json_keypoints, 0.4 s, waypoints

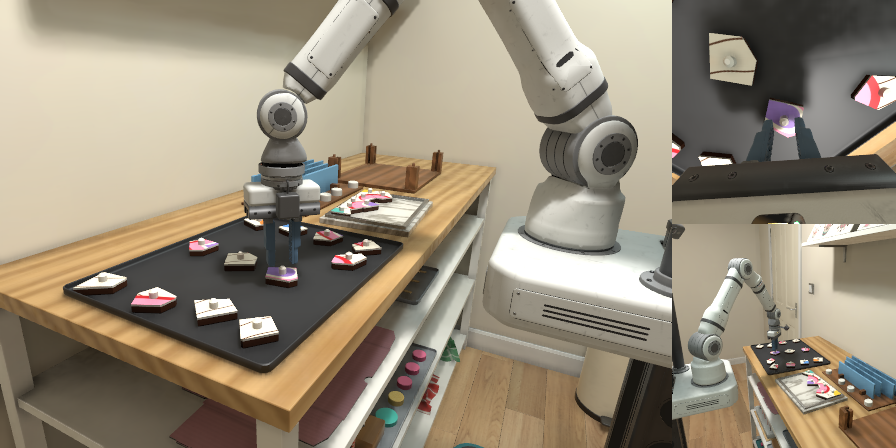R 471 301 928, 0 0 -100, -67 -74 0, 26. Base. Camera 107 847 1200, 42 -85 -31, -89 -45 4
{"arm": {"points": [471.1, 301.0, 1047.7, 486.2, 318.2, 927.7, 455.4, 284.2, 927.7]}, "base": [0.0, 0.0, 0.000]}

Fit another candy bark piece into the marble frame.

{"arm": {"points": [470.9, 300.7, 1031.0, 486.0, 317.9, 911.0, 455.2, 283.8, 911.0]}, "base": [-0.2, 0.0, 0.000]}
